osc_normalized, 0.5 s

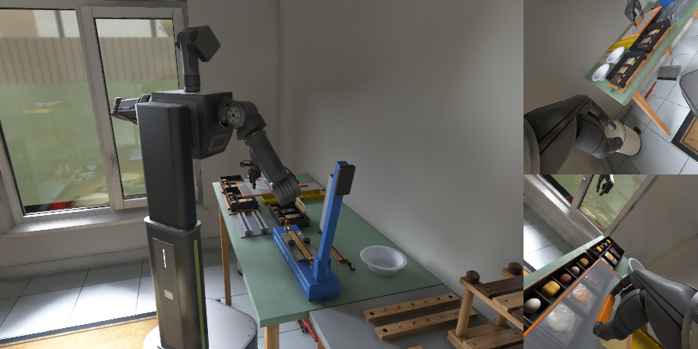R 322 -102 111, -1 -1 -100, 70 71 -1, 30, tips 13 10 105, 12 67 105, 5 38 53, -9 35 47, -18 35 43. L 424 442 140, -1 0 -100, -50 86 0, 5, tips 12 -26 104, 13 -52 106, 5 -36 63, -9 -34 55, -18 -33 50. Base. Camera -903 -905 652, 81 50 -32, 52 -86 -2

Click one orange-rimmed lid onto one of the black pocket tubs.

[-0.074, 0.270, -0.161, 0.008, -0.006, -0.003, 0.64, 0.000, 0.000, 0.000, 0.000, 0.000, 0.000, 0.000, 0.000, 0.000, 0.000, 0.000, 0.000, 0.000, 0.000, 0.000, 0.000, 0.000, 0.000, 0.000, 0.000, 0.000, 0.87, 0.000, 0.000, 0.000, 0.000, 0.000, 0.000, 0.000, 0.000, 0.000, 0.000, 0.000, 0.000, 0.000, 0.000, 0.000, 0.000, 0.000, 0.000]
